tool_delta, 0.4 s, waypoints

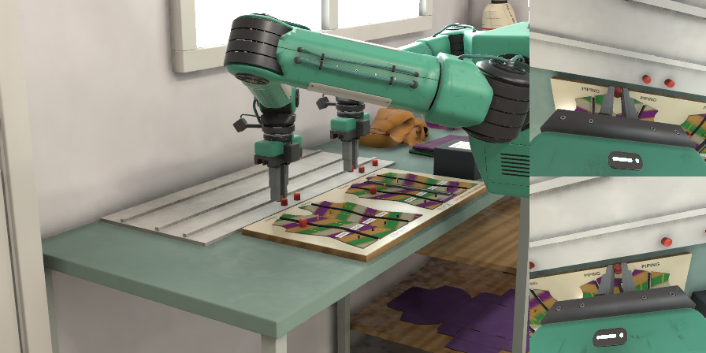R 196 479 1920, 0 100 0, 60 0 80, 14. L 19 479 1683, -1 100 0, 60 0 80, 14. Base. Camera 532, -1 25 97, 100 2 0

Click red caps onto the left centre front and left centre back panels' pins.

R428481487500500500495 L428490486500500500495
